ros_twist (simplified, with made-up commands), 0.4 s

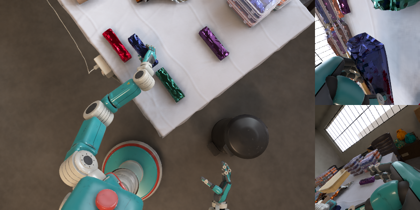R 355 -97 246, 4 100 0, 100 -4 2, 63, tips 10 -8 81, 14 69 82, 3 70 83, -8 70 80, -19 69 68. L 438 377 57, -3 79 -61, -100 0 5, 37, tips 10 -10 82, 13 -57 83, 3 -56 83, -8 -51 80, -18 -52 72. Camera 295 92 1003, 6 9 -99, 80 -60 -1

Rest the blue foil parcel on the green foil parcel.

right_twist: {linear: {x: 0.001, y: -0.001, z: 0.000}, angular: {x: 0.00, y: 0.00, z: 0.00}}
right_gripper: {position: 0.063}
right_thumb: {thumb_x: 0.000, thumb_y: 0.000, thumb_z: 0.000}
right_index: {index_x: 0.000, index_y: 0.000, index_z: 0.000}
right_middle: {middle_x: 0.000, middle_y: 0.000, middle_z: 0.000}
right_ring: {ring_x: 0.000, ring_y: 0.000, ring_z: 0.000}
right_little: {little_x: 0.000, little_y: 0.000, little_z: 0.000}
left_twist: {linear: {x: 0.012, y: -0.227, z: 0.036}, angular: {x: 0.00, y: 0.00, z: -0.02}}
left_gripper: {position: 0.022}
left_thumb: {thumb_x: 0.000, thumb_y: 0.000, thumb_z: 0.000}
left_index: {index_x: 0.000, index_y: 0.000, index_z: 0.000}
left_middle: {middle_x: 0.000, middle_y: 0.000, middle_z: 0.000}
left_ring: {ring_x: 0.000, ring_y: 0.000, ring_z: 0.000}
left_little: {little_x: 0.000, little_y: 0.000, little_z: 0.000}
